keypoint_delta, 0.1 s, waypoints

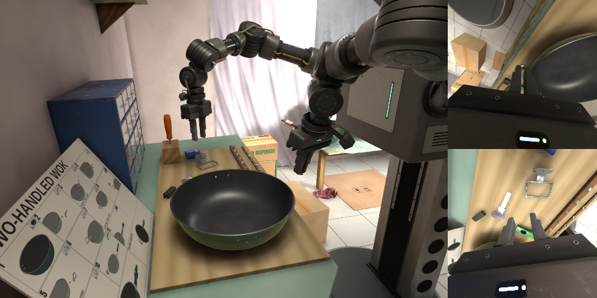R -105 314 944, 0 100 0, 61 0 79, 32. L 190 328 669, -15 96 24, -85 0 -52, 7. Base. Camera 475, -2 36 93, 100 5 0

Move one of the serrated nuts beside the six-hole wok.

R483530478489499514511499490 L505528401503499500490499494 B500500500
